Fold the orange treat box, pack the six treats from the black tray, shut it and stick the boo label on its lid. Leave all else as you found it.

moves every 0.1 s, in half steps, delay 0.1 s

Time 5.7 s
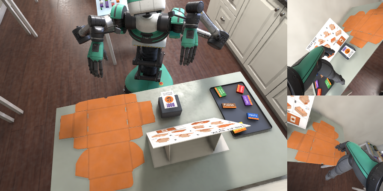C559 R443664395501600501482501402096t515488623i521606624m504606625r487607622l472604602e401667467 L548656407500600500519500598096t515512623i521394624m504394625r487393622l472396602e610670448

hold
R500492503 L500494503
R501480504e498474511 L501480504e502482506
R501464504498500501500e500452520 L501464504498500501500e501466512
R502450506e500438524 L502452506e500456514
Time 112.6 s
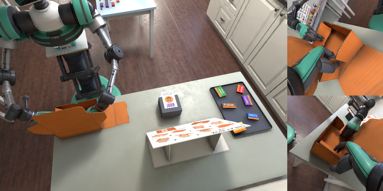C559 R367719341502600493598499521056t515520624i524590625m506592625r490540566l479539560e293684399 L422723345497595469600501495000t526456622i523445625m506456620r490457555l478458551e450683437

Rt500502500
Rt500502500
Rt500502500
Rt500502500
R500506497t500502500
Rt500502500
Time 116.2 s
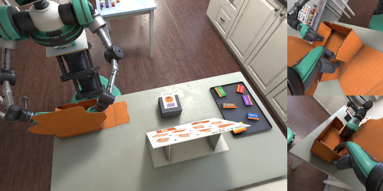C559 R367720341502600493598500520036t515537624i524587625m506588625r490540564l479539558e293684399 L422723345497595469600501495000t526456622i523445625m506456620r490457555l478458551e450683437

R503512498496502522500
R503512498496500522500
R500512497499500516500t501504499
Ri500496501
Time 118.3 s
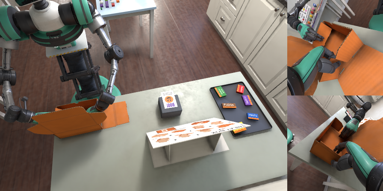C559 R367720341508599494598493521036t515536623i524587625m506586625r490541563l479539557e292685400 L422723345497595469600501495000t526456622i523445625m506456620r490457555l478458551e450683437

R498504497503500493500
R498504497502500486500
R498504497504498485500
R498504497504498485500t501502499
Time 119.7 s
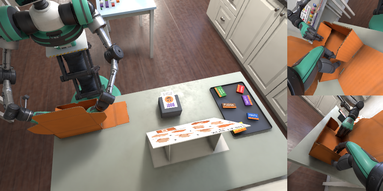C559 R366720342513599493599487507034t515537623i524586625m506586625r490541563l479539557e288688405 L422723345497595469600501495000t526456622i523445625m506456620r490457555l478458551e450683437

R499510506503532508500t502503499
R499510506503534505500i500498500
R497512507503534505500
R496512505505532504500t502503499
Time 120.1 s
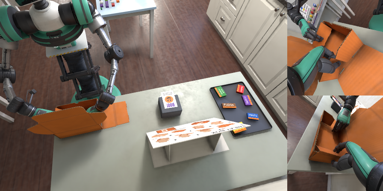C559 R366719343506599491598493483035t514536623i523585625m507588625r490541564l479539557e285689408 L422723345497595469600501495000t526456622i523445625m506456620r490457555l478458551e450683437

R495512506506532501500
R493514505504532499500t503503499
R493514505504530502500
R494514502504520502500t505503499m497492499
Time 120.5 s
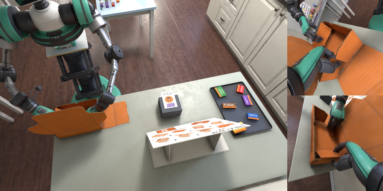C559 R366719345503600491591493459037t513535623i523583625m508591625r490541564l479539557e283692412 L422723345497595469600501495000t526456622i523445625m506456620r490457555l478458551e450683437

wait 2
Rt503505499m498491500
Rt503507499i500499500r500500498l500500499
hold
Rt503509498i500498501m498489500
hold
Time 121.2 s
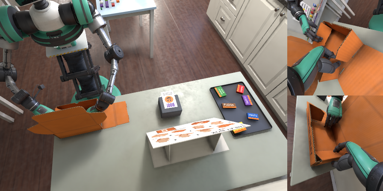C559 R366719345503600491589493455037t513536623i524583626m508592625r490542564l479540556e282692412 L422723345497595469600501495000t526456622i523445625m506456620r490457555l478458551e450683437

hold
L506524505504492502500
L511518509502486503500
L514512512502482506500
R496516498504502502500 L514508512502480506500
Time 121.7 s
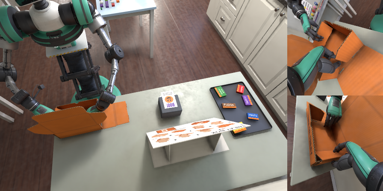C559 R366719345503600491589493455036t513536623i524582626m508592626r490541563l479539556e282692412 L423723346498595469600503501000t526457622i523445625m506454621r490457555l478458551e452685440

R498516494503484505500 L514504510502480506500i496519491m498512492
R502516489505466507500 L515500507500482507500
R505516487503458508500t503506498i500499499r500500499 L512500503501488504500
R505516487503456508500t501501499i500500499m499491499 Lm498514491
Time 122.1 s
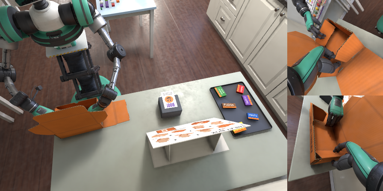C559 R366719343503600491595494471034t514538623i524583626m507591626r490541562l479539556e284689408 L425722348498595469599506512000t526457622i523446625m506453622r490456555l478458551e454687445

R505516487503454508500t500499500i500499499
R504514485503454508500t499501500m500496500r500500501
R501512484503454508500m500498500 Lm498515490
R501510484502458506500t501503499m500497500
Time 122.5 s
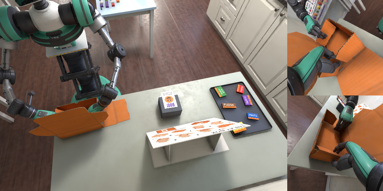C559 R367720341503600491600497500032t515537623i524583625m506586625r490541561l479539556e288686403 L425722348498595469599506513000t526457622i523446625m506453623r490456555l478458551e454687445

R502510489501474504500
R501510494502490503500
Rt500501500 L506506501
hold
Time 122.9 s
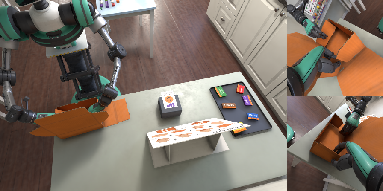C559 R367720339503600492598499521031t516539623i524584625m506584625r491541561l479539556e293683398 L425722348498595469599506513000t526457622i523446625m506453623r490456555l478458551e454687445

Lt495469482m498516489
hold
Rl500500501
hold
Lt497476488i497514494m499512492
Rt499501499 L506506501t498491497i499505499m500504498
L508504504500496500500t500501500i500499500m500499500
L509504506500494500500t500501500i501499500m500499500
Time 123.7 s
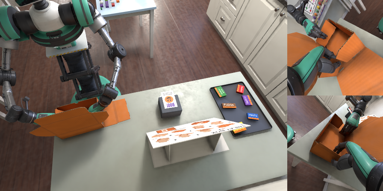C559 R367720339503600492598499521031t515539623i524584625m506584625r491541561l479539557e293683398 L425722348498595469599506513000t526457623i522445626m506452623r490456555l478458551e454687445

L506504505t499501499i500498499m500499499
Rt500501500 L505502504501496502500t499501499i500497499m500499499
L503502505t497504500i500494500m500493500r500501501l500501501
L503500505500498500500t493512501i500489500m500483501r500503504
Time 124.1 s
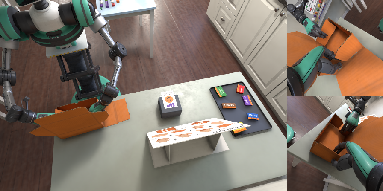C559 R367720339503600492598499521031t515539622i524584625m506584625r491541561l479539557e293683398 L427722349499595469598506517001t526462623i523443625m506449623r490457555l478458551e455688447

L503500505500498500500t489518501i501488501m500481502r500502508l501502505
L505500504500498500500t492513501m500487502l501501504
L503498505t496502500i500499500m500498501r499499509
L498476511498500501500t499502501i500496500m500496501r499500510l500500502
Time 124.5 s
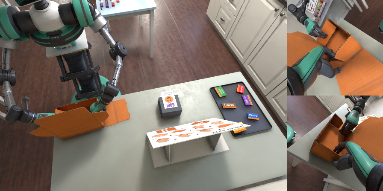C559 R367720339503600492598499521031t515539623i524584625m506584625r491541561l479539557e294683398 L428721350499595468598507518031t517477624i524431626m506431625r490459561l479460555e456688448

L491450519498502504500t499508500i500491500m500491500
R497508500t499501500 L488436521496504505500i500490500m500490500r500501502l500500502
L482438520495504503500t499500500i500500499m500500499r501500499l500500502
L466454514495508506500t500502500i500498500m500498500r501500498
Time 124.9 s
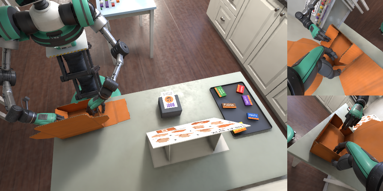C559 R367720339503600493598499521031t515539623i524584625m506584625r491541561l479539557e294683398 L426710355497594466598509516046t515484624i524422626m506422625r489460570l478460557e459688452

L450472509491512509500t500507500i500493500m500493500r500500498l500500502
L436482504490514510500t500514500i500486500m500486500r500500498
L431488503490514510500t500501500i500499500m500499500r500500498
L431492503491514511500t500502500i500499500m500499500
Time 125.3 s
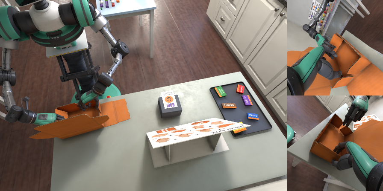C559 R367720339503600493598499521031t514539623i524584625m506584625r491541561l479539557e294683398 L414703356488591460599516506062t515491625i524414625m506414625r490459567l478460559e456690451

L431496500493514510500t500505500i500495500m500495500
L430500498491512509500t500513500i500487500m500487500l501501500
L430502498491512509500t500513500i500488500m500487500
L430506498494512509500
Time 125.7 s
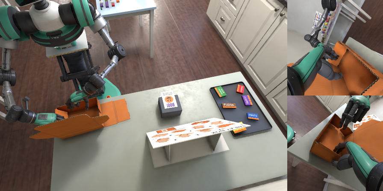C559 R367720339502600493598499521031t514539623i524584625m506584625r491541561l479539557e294683398 L398703356478587456597522495076t515498625i524407626m506408625r490459566l479461560e450693449

Rt501501499 L432508497494512509500m500497500
L432510497496512508500
L430508496494510509500
Rt500501500 L430508496494510509500
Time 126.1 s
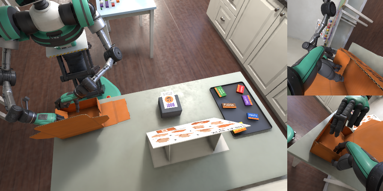C559 R367720339502600493598499521031t515539622i524584625m506584625r491541561l479539557e294683398 L385704356470584455595527487086t515504625i524403626m506403625r490459566l479461560e445695447

L437512498496510508500
L453522497496508505500
L474534494e493502497
L487542495e507498500
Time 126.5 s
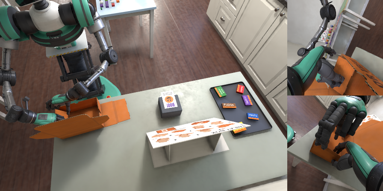C559 R367720339503600493598499521031t515539623i524584625m506584625r491541561l479539557e294683398 L371708355462580454592532479086t515504625i524403626m506403625r490459566l479461560e438696444

L492540496e504500502
L495524496
hold
hold
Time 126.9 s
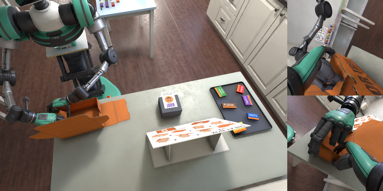C559 R367720339502600493598499521031t515539623i524584625m506584625r491541561l479539557e293683398 L369714354462580454592532479086t515504625i524403626m506403625r490459566l479461560e438696444

L500500500
hold
hold
L500500500
L500498500
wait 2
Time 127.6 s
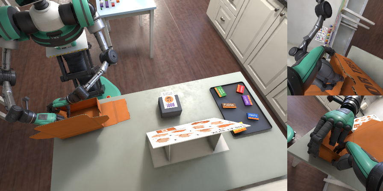C559 R367720339503600493598499521031t515539623i524584625m506584625r491541561l479539557e293683398 L369714354462580454592532479086t515504625i524403626m506403625r490459566l479461560e438696445

hold
L487510495
L476518490e494496492
L474518491e497492490
L481514494e500494493
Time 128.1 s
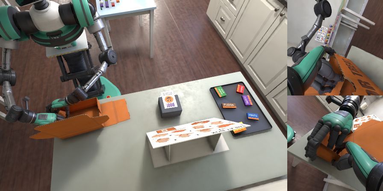C559 R367720339503600493598499521031t515539623i524584625m506584625r491541561l479539557e293683398 L366716353462580454592532479086t515504625i524403626m506403625r490459566l479461560e437696443

L482512496e494498495
Rt501504499i500498500m500498500 L481514494t501496500e489500495
Rt501505499i500498500m500497500l500500499 L479516491t501494501
Rt502507498i500497500 L477514492t501493501
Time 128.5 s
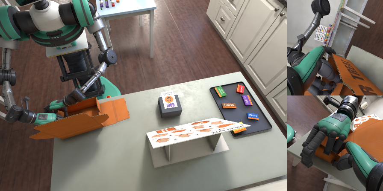C559 R367720339502600492598500521029t514538623i524582625m506582625r491541561l479539557e293683398 L363718352463580453593531479091t514509623i524403626m506403625r490459566l479461559e436695441

Rt502509497i500497500m500497499r499500500 L478514493t501492502
R504508502t503511496i500497500m500497499 L478516493t500490502
Rt503513496i500497500m500497500 L478518493t499489502r500500501
Rt503514496l501501499 L478520493t499487502
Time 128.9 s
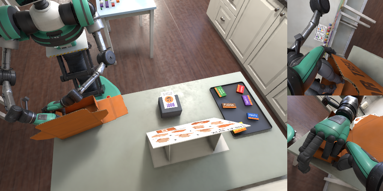C559 R367720339501600492598500520028t513536623i524579625m506579624r490541561l478539556e293683398 L360718351463580453593531480093t517510623i524403626m506403625r490460565l479461559e435694441

Rt504516495i499498500m500498500r500500499 L479520495t498485503
Rt505517495i499498500m500498500 L483520497501504504500t497484503r499500503
R499502496500500500500t505518494i500498500l500500499 L499502496500500500500t496482503
Rt505519493i500498499m500498499 Lt496480503r500500504
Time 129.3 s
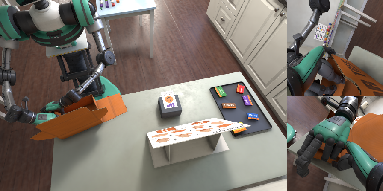C559 R366720339501600492598501520025t512536624i523576625m506576624r490541560l479540555e293683398 L359718351465580452594530481093t517511623i524403626m506403625r490460564l479461559e435694440

Rt505521492i500495499m500493498 Lt496481502
Rt505522492i500495499r500500499
Rt505523492m499492499l501500499 Lt496484501
R505504504t505524491i500496500 Lt496485501
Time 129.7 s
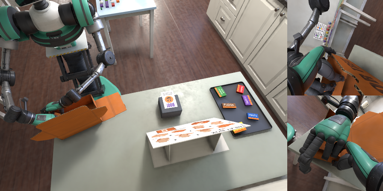C559 R365720338501600492598501520022t512538624i523573624m507576624r490541560l478540555e293682398 L359718350466581452594529482086t517504624i524403626m506403625r490460567l479461560e434694440

R508510504506500501500t505525490m499492498 L492504499t495486501
R509518506510500503500t506525489i499495500m500491498r500501499 L490506497r500501500
R510526507512500503500t506527488i499495499m500490497l500501499 L488508494
R511532509513498505500i499494499m500491498 L487508492t495487501
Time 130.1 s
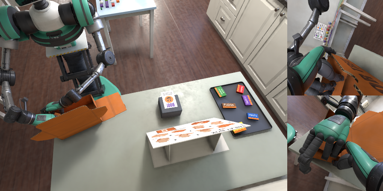C559 R365720338500600494598502520021t511538624i523572625m506575624r490542558l479540554e295682397 L359718350465581452594529482085t516503624i524403626m506403625r490460566l479461559e434694440

R511534509511498505500t507530487 Lr499500500
Rt508531486i500495499m500492498r500500501 Lr500499501
Rt508532485i500495499m500492498
Rt509533484i500494499m500491498r500500501l500500499 L491508494t494485501
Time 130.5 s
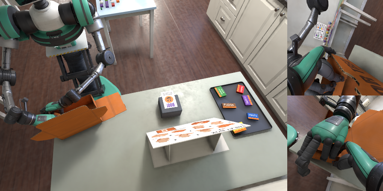C559 R366720338498600497598502520020t510537624i523569624m506573624r490543556l478541552e296681397 L359718350466581452594529482086t516504624i524403626m506403625r490460565l479461559e434694440

Rt509534483
Rt509535482i499494498m499490497 L486510490
Rt509536482i499493498r500500501 L481514487r500499503
Rt509537481 L477516482t493484502
R510534507508498501500t510538480m500490496 L476518480
Rt510539479i500493498m500489496r499500500 L475522479t491480502r499499505
